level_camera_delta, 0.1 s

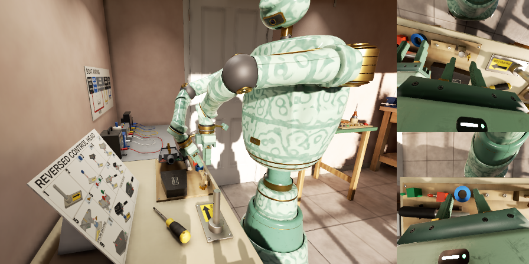R -5 411 882, 44 87 21, 44 -1 -90, 48. L 33 337 745, 1 100 0, 21 0 -98, 34. Base. Camera 455, 0 28 96, 100 1 0

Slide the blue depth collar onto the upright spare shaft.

R500500500 L499529502500500501500 B500500500
